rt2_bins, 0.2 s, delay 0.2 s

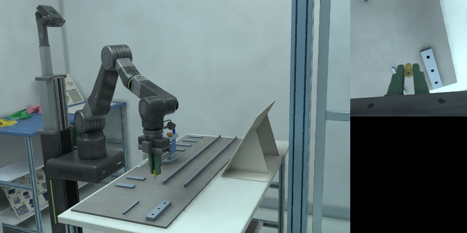R 593 -352 124, 0 -1 -100, 96 -27 1, 14. Base. Camera 1189 -1470 585, -41 89 -21, 91 41 -4

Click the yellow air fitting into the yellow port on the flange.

0 115 163 137 128 128 152 255 128 128 128
